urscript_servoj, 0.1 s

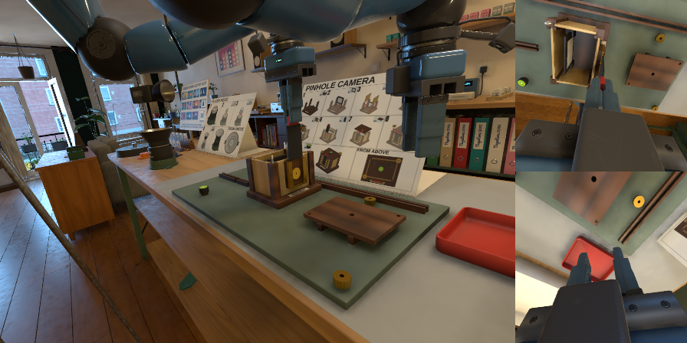R joints 1 20 82 0 -103 -136, 555 -221 145, -1 0 -100, 70 71 0, 34. L joints -26 23 87 0 -110 26, 519 4 196, 0 0 -100, 0 -100 0, 5. Torso joints 821. Base. Camera 147 -376 240, 55 78 -28, 79 -60 -11
servoj([0.0110, 0.3479, 1.4391, 0.0007, -1.7948, -2.3701]) # right
rq_move(163) # right
servoj([-0.4464, 0.4022, 1.5170, 0.0056, -1.9208, 0.4521]) # left
rq_move(242) # left
set_torso([0.821])
set_base([0.000, 0.000, 0.0000])

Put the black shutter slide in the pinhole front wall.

servoj([-0.4459, 0.4001, 1.5062, 0.0055, -1.9072, 0.4515]) # left
rq_move(255) # left
set_base([0.000, 0.000, 0.0001])
